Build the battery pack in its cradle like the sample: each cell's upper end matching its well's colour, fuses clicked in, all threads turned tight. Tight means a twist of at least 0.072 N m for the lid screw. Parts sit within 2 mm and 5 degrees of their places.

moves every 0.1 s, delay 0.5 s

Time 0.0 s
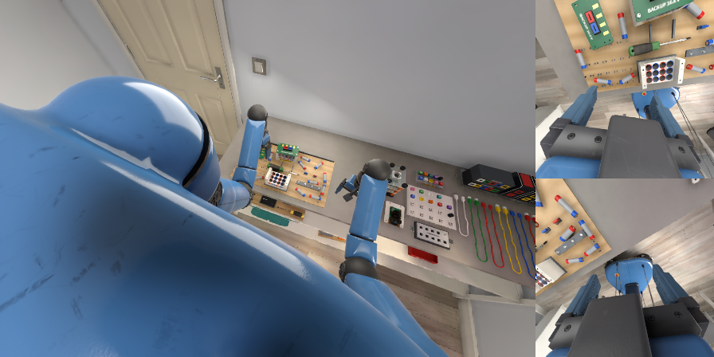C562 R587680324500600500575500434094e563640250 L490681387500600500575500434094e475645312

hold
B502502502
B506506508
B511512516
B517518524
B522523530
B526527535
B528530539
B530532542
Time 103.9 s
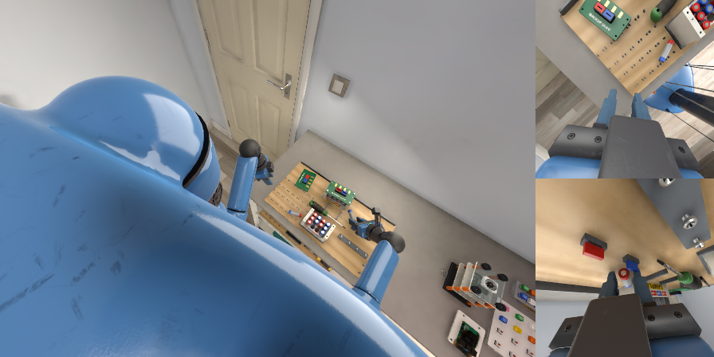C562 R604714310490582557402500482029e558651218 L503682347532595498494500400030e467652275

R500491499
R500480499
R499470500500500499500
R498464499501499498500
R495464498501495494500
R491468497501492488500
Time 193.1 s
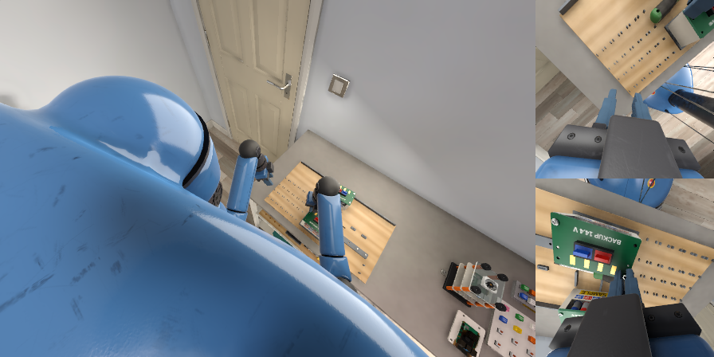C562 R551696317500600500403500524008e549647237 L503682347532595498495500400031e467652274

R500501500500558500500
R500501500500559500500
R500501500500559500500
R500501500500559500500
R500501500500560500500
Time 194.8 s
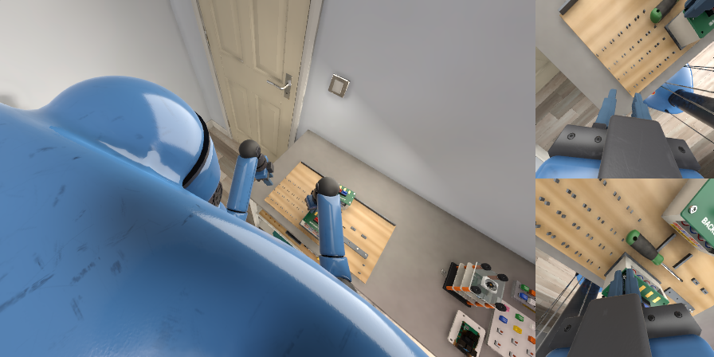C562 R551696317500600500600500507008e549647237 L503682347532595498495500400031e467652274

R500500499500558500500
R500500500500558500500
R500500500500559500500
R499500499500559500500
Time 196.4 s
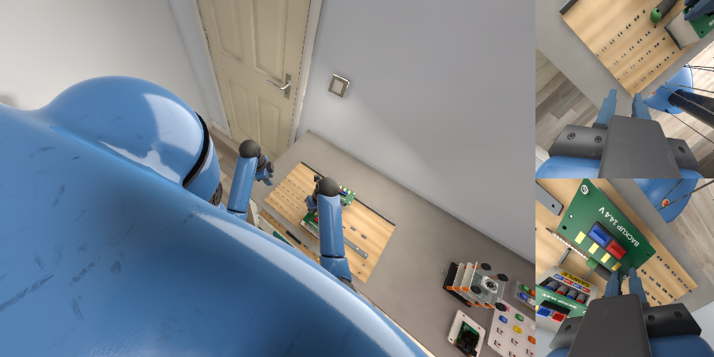C562 R551697317500600500402500478018e549647237 L503682347532595498495500400031e467652274

R499500500500442500500
R500500500500442500500
R500499500500441500500
R500500499500441500500
R500500500500441500500
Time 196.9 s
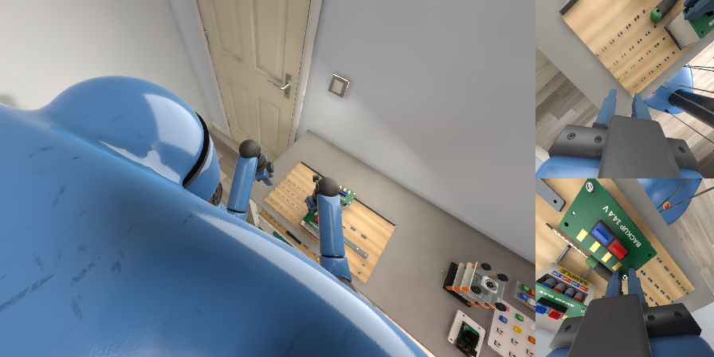C562 R551697317500600500407500464015e549647237 L503682347532595498495500400031e467652274

R500500500500442500500
R500499500500442500500
R500500500500441500500
R500500500500441500500
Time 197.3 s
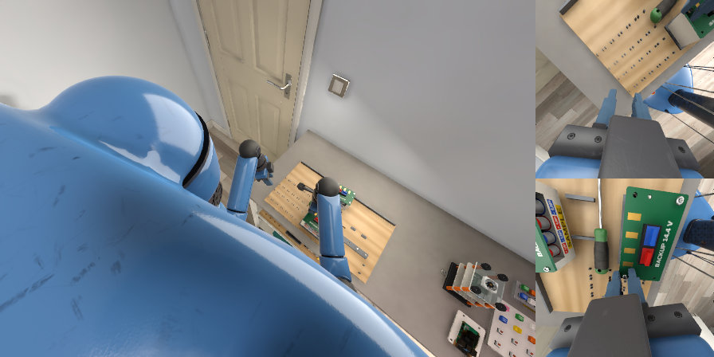C562 R551697317500600500469500405015e549647237 L503682347532595498495500400031e467652274

R500500500500441500500
R500499500500442500500
R500499500500442500500
R500500500500441500500
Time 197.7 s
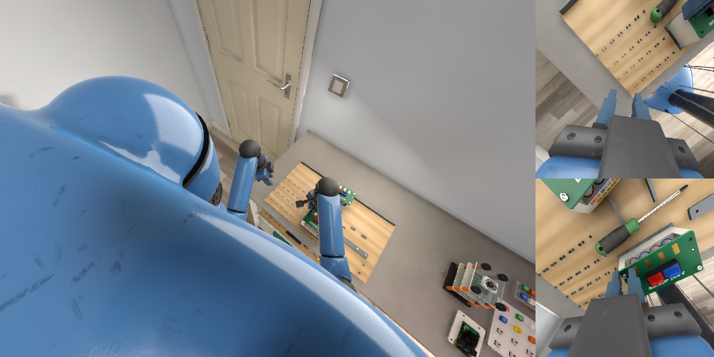C562 R551697317500600500555500416015e549647237 L503682347532595498495500400031e467652274

R500500500500441500500
R500500499500441500500
R500500499500441500500
R500500500500442500500
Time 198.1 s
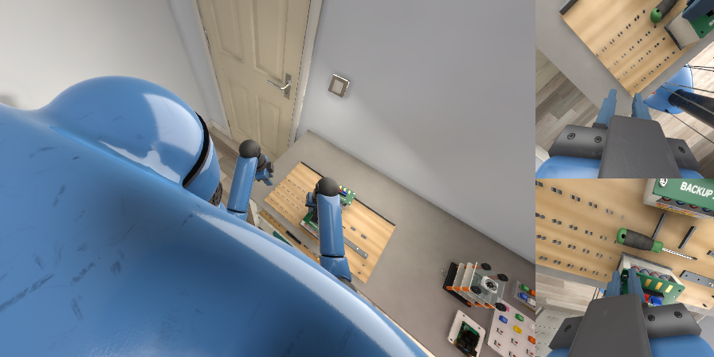C562 R551697317500600500600500490015e549647237 L503682347532595498495500400031e467652274

R500499500500442500500
R500499500501441500500
R500500500501441500500
R500500500500441500500
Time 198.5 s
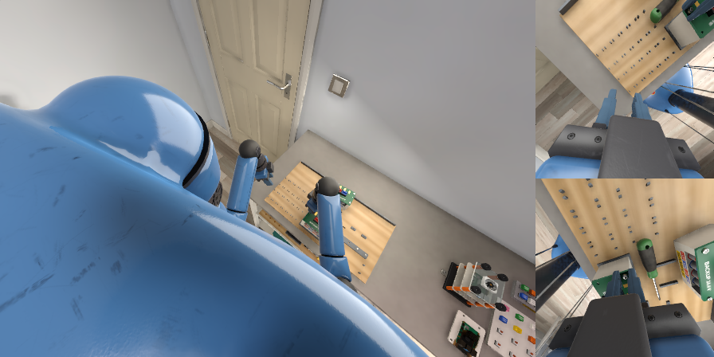C562 R551697317500600500569500572015e549647237 L503682347532595498495500400031e467652274

R500500500500441500500
R500500500500442500500
R500500499500446500485
R500499500500466500500
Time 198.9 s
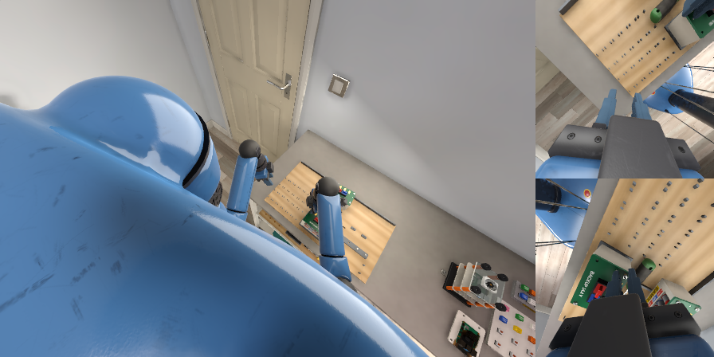C562 R551696317500600500487500599015e549647237 L503682347532595498495500400031e467652274

hold
R500500500
R500500500500500500500
hold
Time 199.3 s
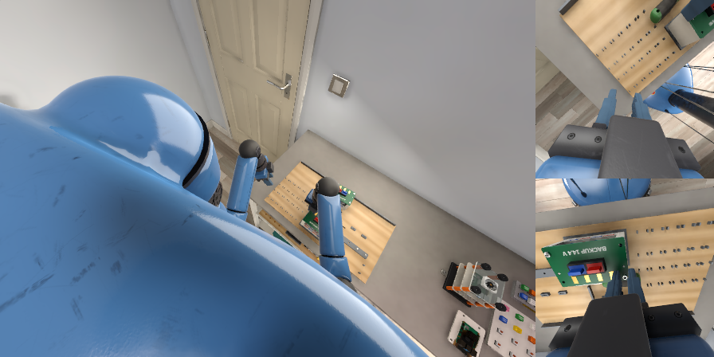C562 R551697317500600500415500552015e549647237 L503682347532595498495500400031e467652274

hold
R500500500500525500500
R500500500500550500500
R500500500500558500500
R500500500500558500500
R500500500500559500500
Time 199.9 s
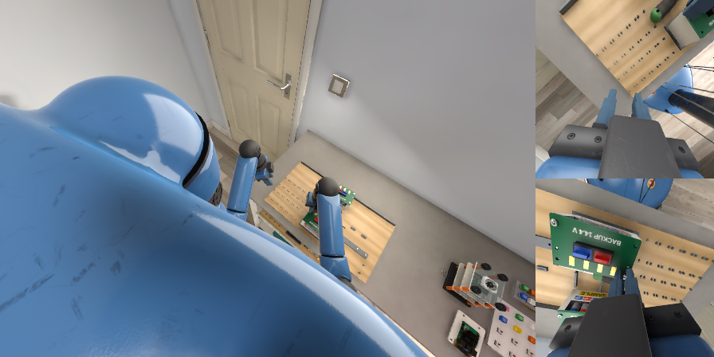C562 R551697317500600500403500524007e549647237 L503682347532595498495500400031e467652274

R500500500500559500500
R500500500500559500500
R500500499500559500500
R500500499500558500500
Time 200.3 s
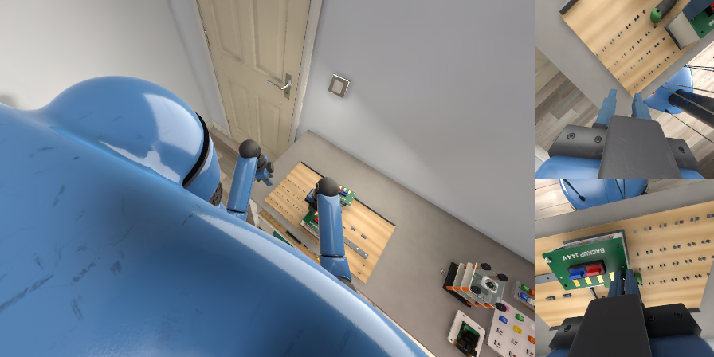C562 R551697317500600500433500574007e550647237 L503682347532595498495500400031e467652274

R500500499500558500500
R500500499500559500500
R500500499499559500500
R500500499499558500500
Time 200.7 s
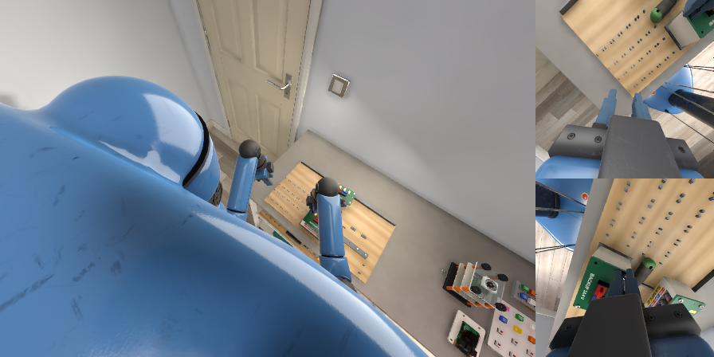C562 R551697317500600500516500599007e549647237 L503682347532595498495500400031e467652274

R500500499500558500500
R499500499500559500500
R499500499500559501500
R499500499500558501500
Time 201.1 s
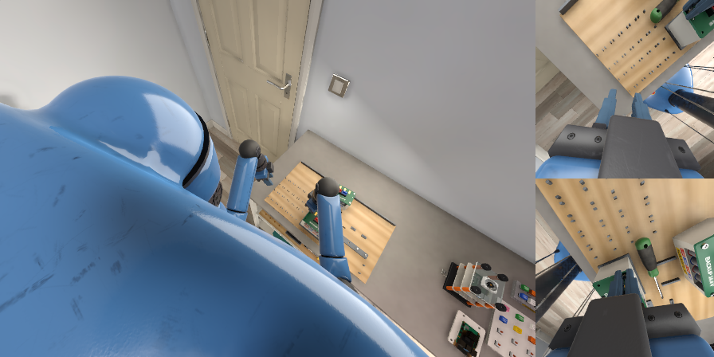C562 R551697317500600501587500549007e549647237 L503682347532595498495500400031e467652274

R499500499500559500500
R499500499500559500500
R499500499500558501500
R499500499500558501500
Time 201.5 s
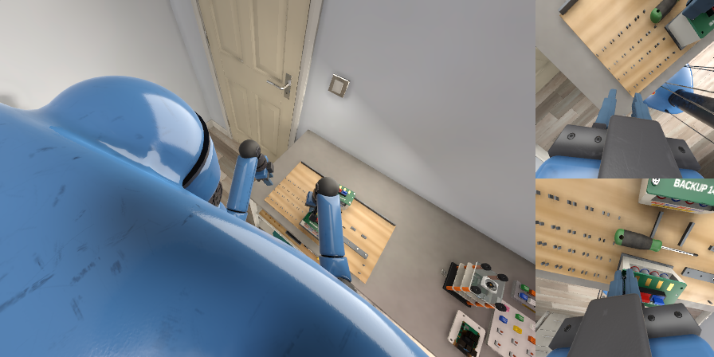C562 R551697317500600500593500463007e549647237 L503682347532595498495500400031e467652274

R499500499500559500500
R499500500500559500500
R499500500500558501500
R499500500500559500500
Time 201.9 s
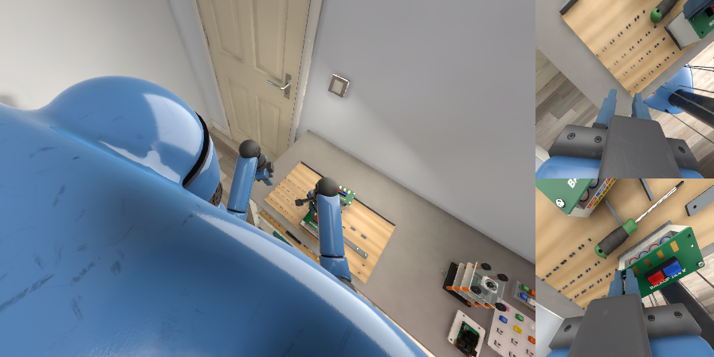C562 R551697317500600500529500404007e549647237 L503682347532595498495500400031e467652274

R499500500500555500510
R499500500500534500508
hold
hold
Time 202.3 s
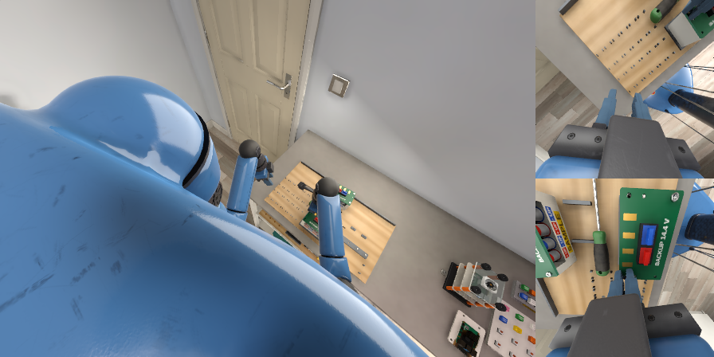C562 R551697317500600500443500418007e549647237 L503682347532595498495500400031e467652274

R500500500500500500500
hold
hold
hold
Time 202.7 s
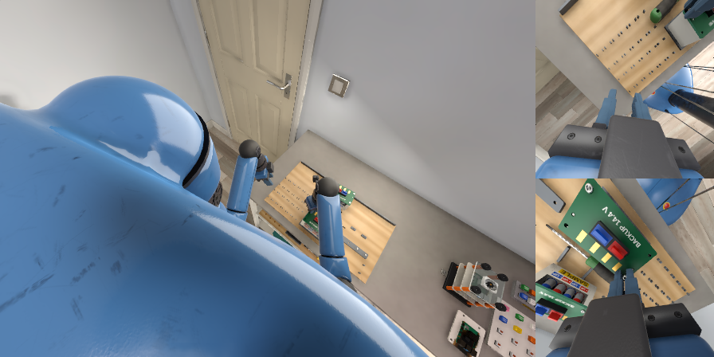C562 R551697317500600500403500477007e549647237 L503682347532595498495500400031e467652274

hold
R500500500500475500500
R500500500500450501500
R500500500500442501500
R500499500501442500500
R500499500501442500500
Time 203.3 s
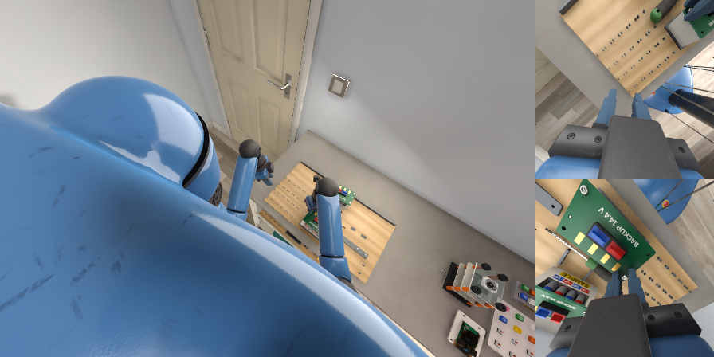C562 R551697317500600500402500478015e549647237 L503682347532595498495500400031e467652274

R500500500500441500500
R500500500500441500500
R500500500500441500500
R500500500500441500500
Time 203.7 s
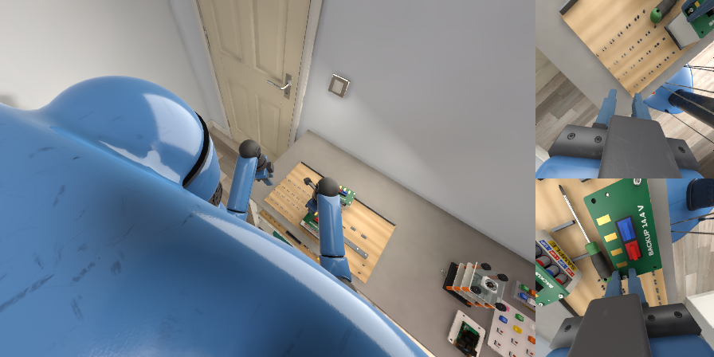C562 R551697317499600500431499427015e550647237 L503682347532595498495500400031e467652274

R500500500500442500500
R500499499501442500500
R500499499501441500500
R500500500500441499500
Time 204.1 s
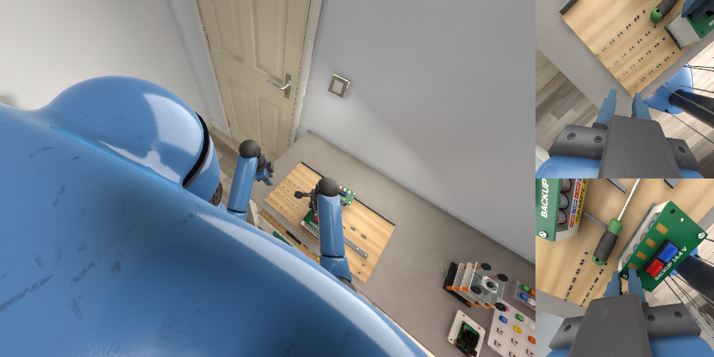C562 R551697317499600500514500401015e549647237 L503682347532595498495500400031e467652274

R500500500500441499500
R500500500500442500500
R500500500500442500500
R500500500500441500500
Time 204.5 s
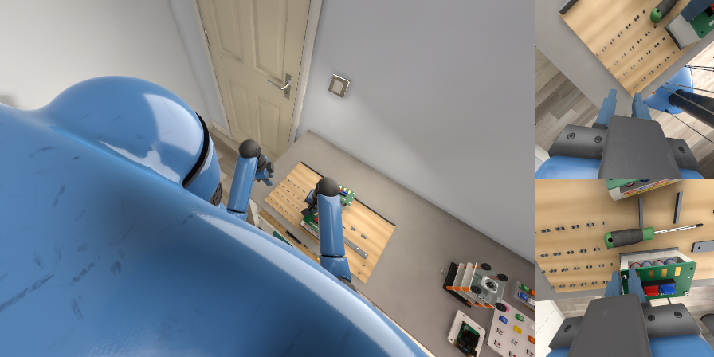C562 R551697317499600500586501448015e549647237 L503682347532595498495500400031e467652274

R500500500500441500500
R500499500500441500500
R500499500500442500500
R500500500501441500500
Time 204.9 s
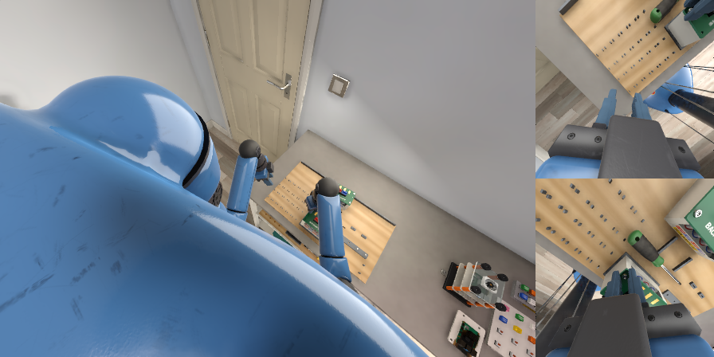C562 R551697317500600500594500535015e549647237 L503682347532595498495500400031e467652274

R500500500501441500500
R500500500500441500500
R500500500500442500500
R499500500500442500500
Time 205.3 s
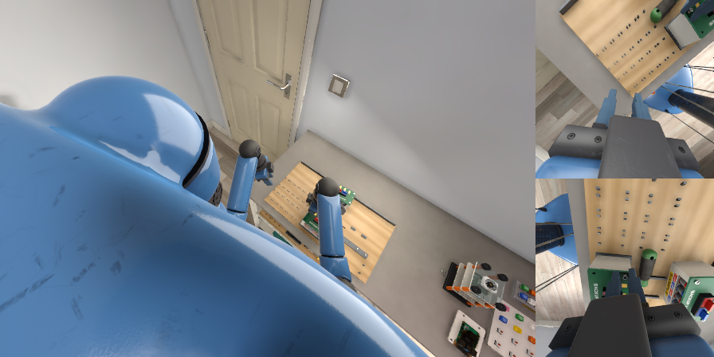C562 R551697317500600500531500595015e549647237 L503682347532595498495500400031e467652274

R500499499501446500484
R500499499501466500500
R500500500500488500500
hold
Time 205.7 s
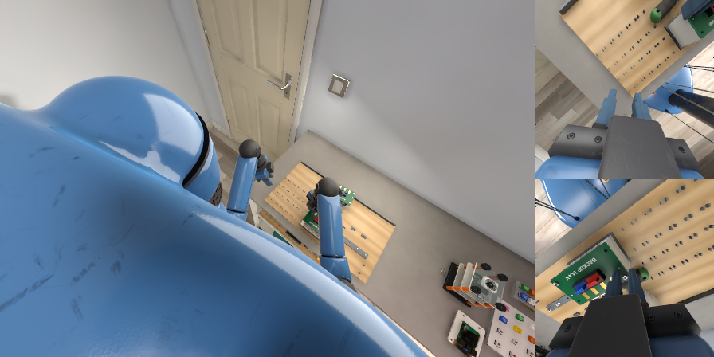C562 R551697317500600500445500584015e549647237 L503682347532595498495500400031e467652274

hold
hold
hold
hold
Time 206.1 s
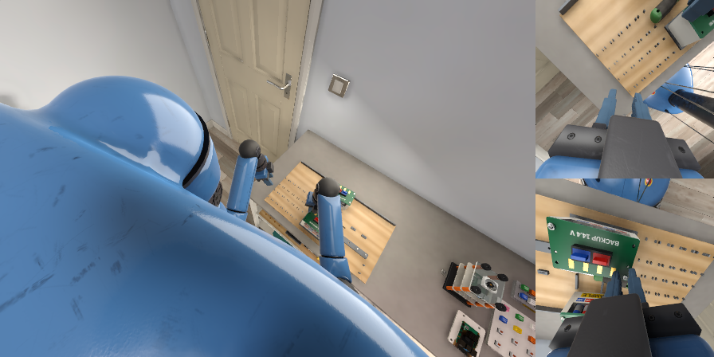C562 R551697316499600500403499526015e549647237 L503682347532595498495500400031e467652274

R500500500500525500500
R500500500500550499500
R500500500500558499500
R500500500500558500500
R500500500500558500500
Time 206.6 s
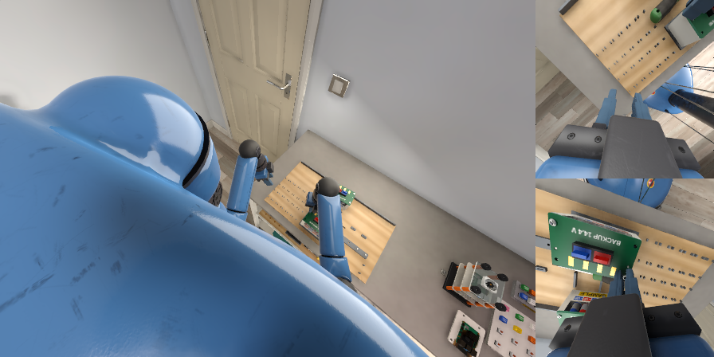C562 R551697317499600500403499524007e549647237 L503682347532595498495500400031e467652274

R500500500500559500500
R500500500500559500500
R500500500500559500500
R500500499500559500500
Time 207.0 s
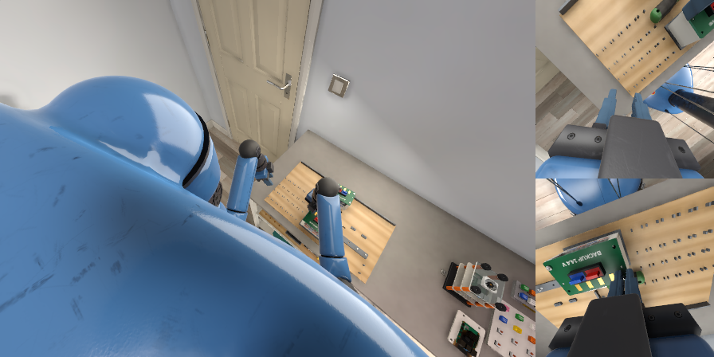C562 R551697317500600500442500581007e549647237 L503682347532595498495500400031e467652274

R500500499500559500500
R500500499500558500500
R500499499500558500500
R500499499500559500500
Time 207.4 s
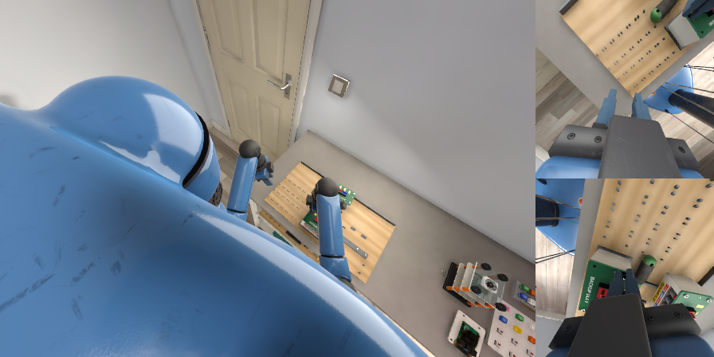C562 R551697317500600500527500596007e549647237 L503682347532595498495500400031e467652274

R500499499500559500500
R500499499500558500500
R500499499500559500500
R500499499500559500500
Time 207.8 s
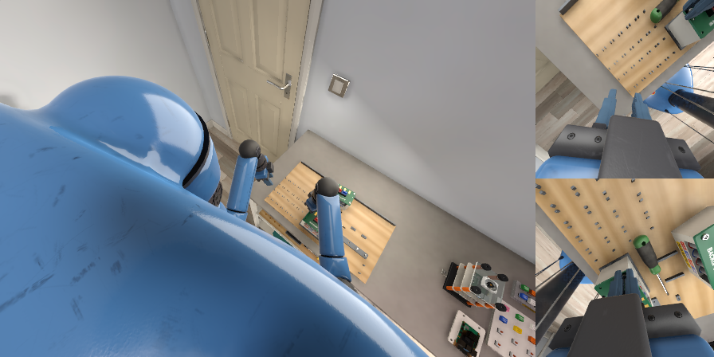C562 R551697317500600500592500539007e549647237 L503682347532595498495500400031e467652274

R500499499500559500500
R500499500500559500500
R500499500500558500500
R500499500500558500500
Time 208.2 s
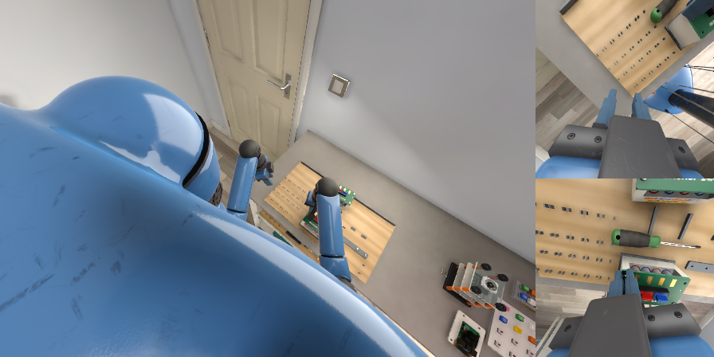C562 R551697316500600500588500453007e549647237 L503682347532595498495500400031e467652274

R500499500500559500500
R500499500500559500500
R500499500500559500500
R500499500500559500500
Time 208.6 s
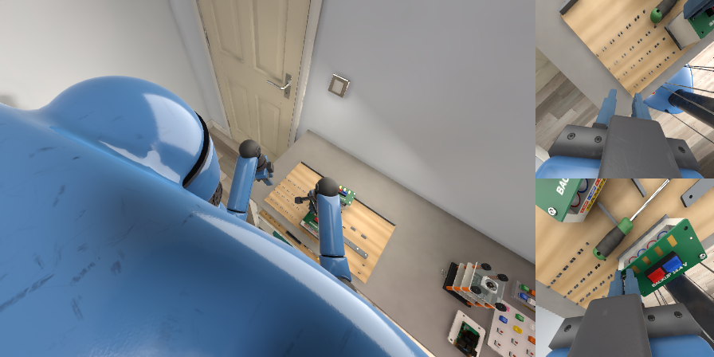C562 R551697317500600500518500402007e549647237 L503682347532595498495500400031e467652274

R500499500500554500510
R500499500500533500508
R500499500500512500500
hold
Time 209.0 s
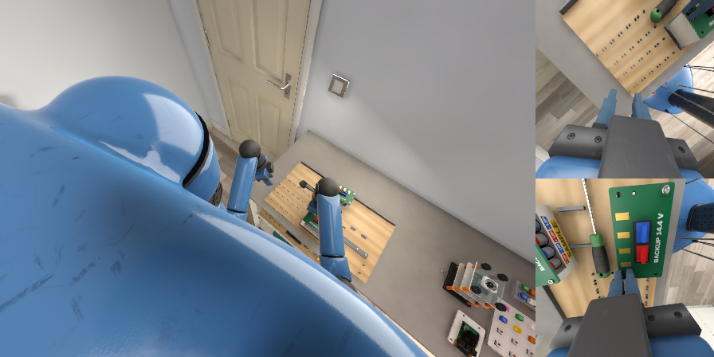C562 R551697317500600500435500424007e549647237 L503682347532595498495500400031e467652274

hold
hold
hold
hold
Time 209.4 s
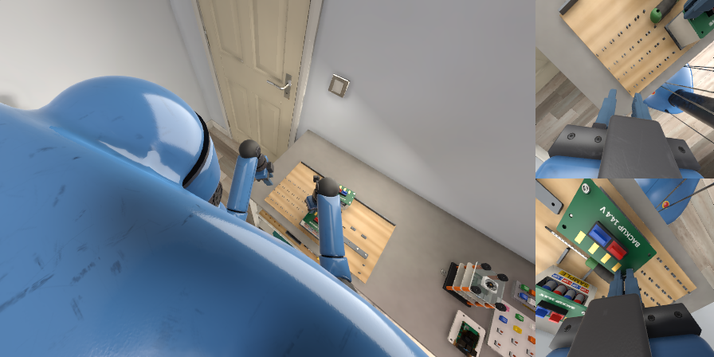C562 R551697317500600500403500478007e549647237 L503682347532595498495500400031e467652274

R500500500500475499500
R500500500500450499500
R500500500500442500500
R500500499500442500500
R500500499500442500500
R500499500500441500500
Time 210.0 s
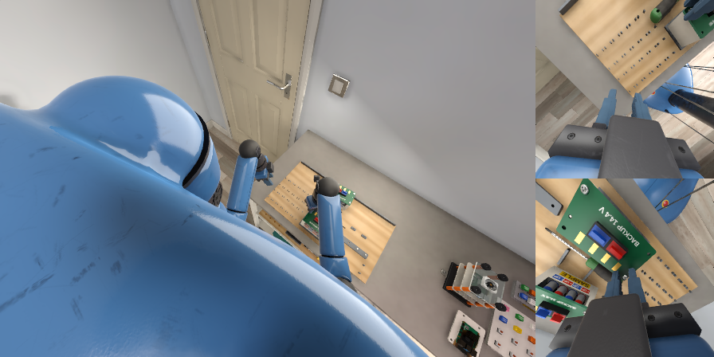C562 R551697317500600500402500478015e549647237 L503682347532595498495500400031e467652274

R500499500499441500500
R500500500499442500500
R500500500500442500500
R500500500500441500500
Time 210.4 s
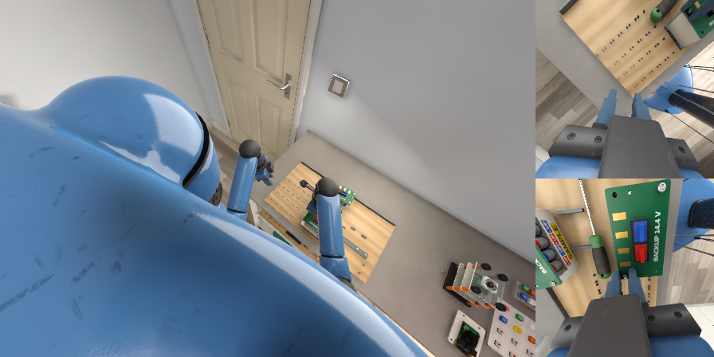C562 R551697317500600500449500414015e549647237 L503682347532595498495500400031e467652274

R500500500500441500500
R500499500500441500500
R500499500500442500500
R500500500500442500500
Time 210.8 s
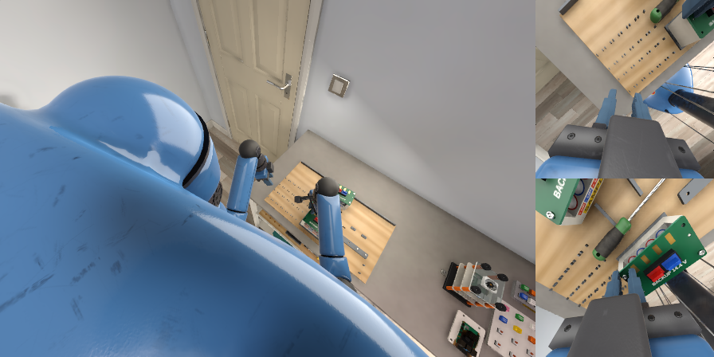C562 R551697317500600500535500406015e549647237 L503682347532595498495500400031e467652274

R500500500500441500500
R500500499500441500500
R500500499500441499500
R500500500500442499500
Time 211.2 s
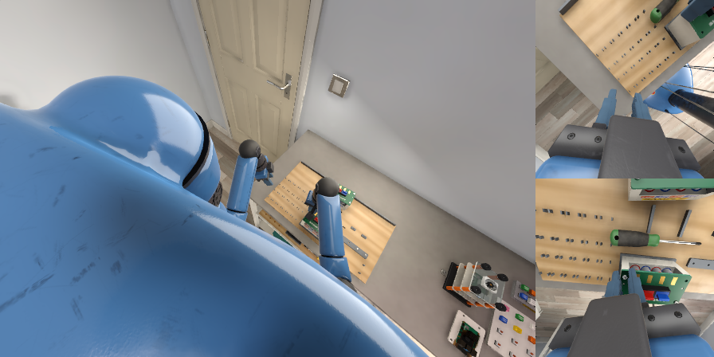C562 R551697317500600500595500469015e549647237 L503682347532595498495500400031e467652274

R499500500499442500500
R500499500499441500500
R500499500500441500500
R500500500500442500500
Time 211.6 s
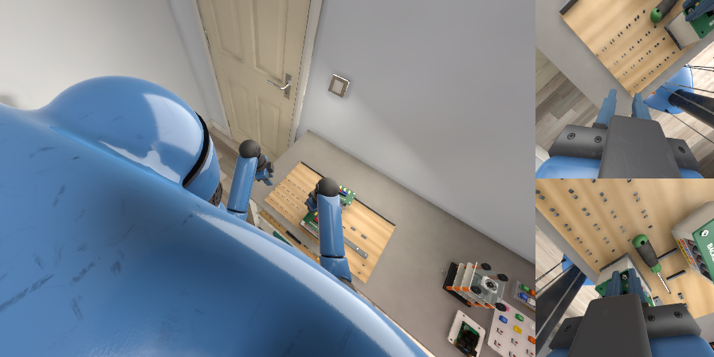C562 R551697317500600500584500555015e549647237 L503682347532595498495500400031e467652274

R500500500500441500500
R500499500500441500500
R500500500500441500500
R500500500500446500484
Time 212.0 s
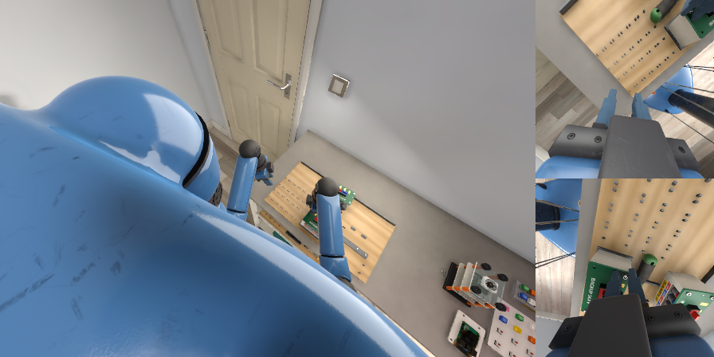C562 R551697317500600500509500600015e549647237 L503682347532595498495500400031e467652274

R500500500500466500500
hold
hold
R500500500500500500500
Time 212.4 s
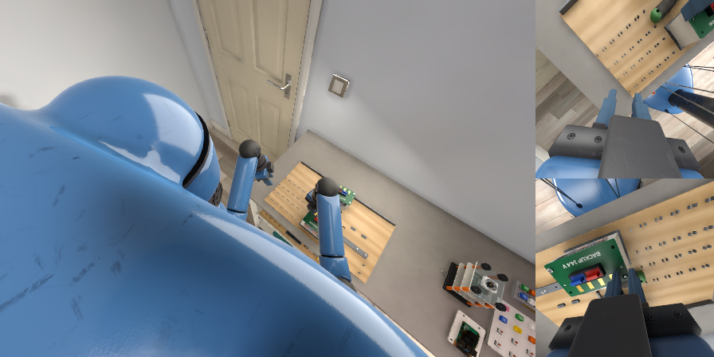C562 R551697317500600500428500570015e549647237 L503682347532595498495500400031e467652274

hold
hold
R500500499500525500500
R500500499500550501500
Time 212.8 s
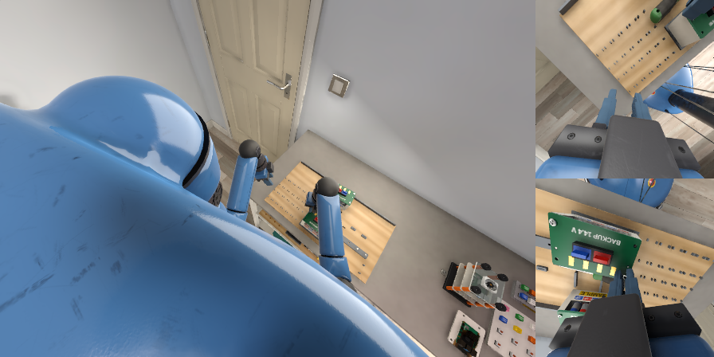C562 R551697317500600500403500524008e549647237 L503682347532595498495500400031e467652274

R500500500500558501500
R500500500500558500500
R500500500500558500500
R500500500500559500500
R500500500500559500500
R500500500500559500500
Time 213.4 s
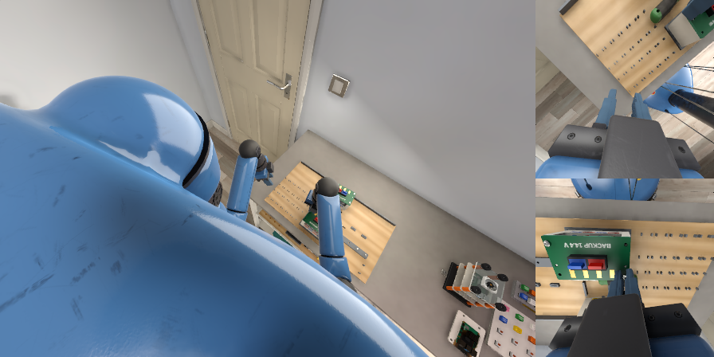C562 R551697317500600500419500558007e549647237 L503682347532595498495500400031e467652274

R500500500500559500500
R500500500500559500500
R500500500500558500500
R500500500500558500500
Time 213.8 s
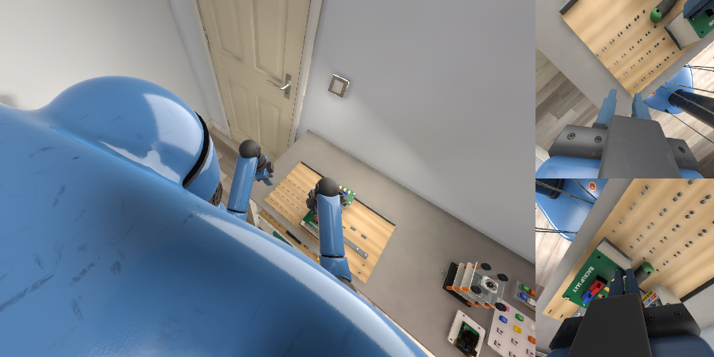C562 R551697317500600500494500600007e549647237 L503682347532595498495500400031e467652274

R500500500500559500500
R500500500500559500500
R500500500500558500500
R500500500500558500500
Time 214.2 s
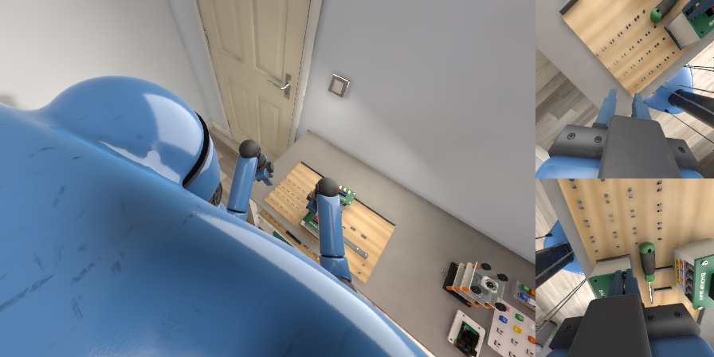C562 R551697317500600500574500567007e549647237 L503682347532595498495500400031e467652274

R500500500500559500500
R500500500500559500500
R500500500500558500500
R500500500500559500500
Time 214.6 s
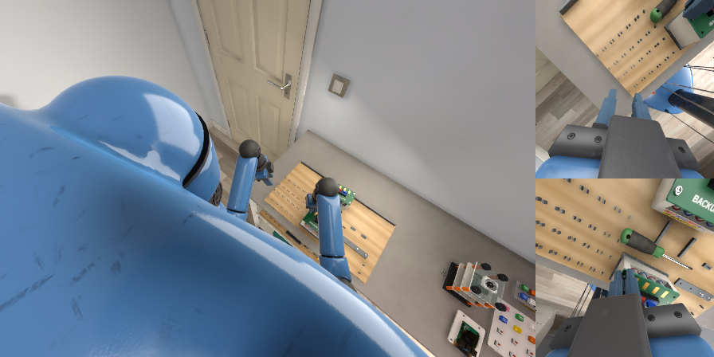C562 R551697317500600500599500484007e549647237 L503682347532595498495500400031e467652274

R500500500500559500500
R500500500500559500500
R500500500500558500500
R500500500500558500500
